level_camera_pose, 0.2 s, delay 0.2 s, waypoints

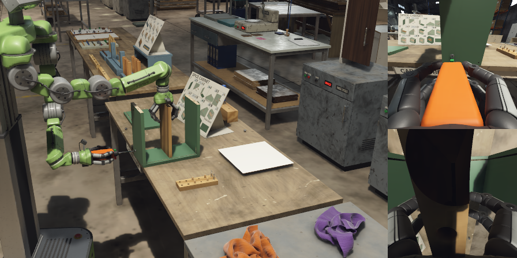R -145 797 2025, 2 100 1, -92 3 -39, 55, tips 18 -35 135, 18 35 136, -18 36 135, -18 -36 135. L -413 943 1932, 92 7 39, 39 0 -92, 35, tips 20 24 145, 18 -27 146, -18 -25 146, -18 26 146. Base. Camera 988, 0 39 92, 100 0 0
R464699756502600501408503461055t500500500i500500500m500500500r500500500 L397736733592507539539500408035t500500500i500500500m500500500r500500500 B500500500

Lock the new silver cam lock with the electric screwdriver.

R463705756500600500408500461055 L398736733592508539539500408020t499470485i499544477m499543477r499457478
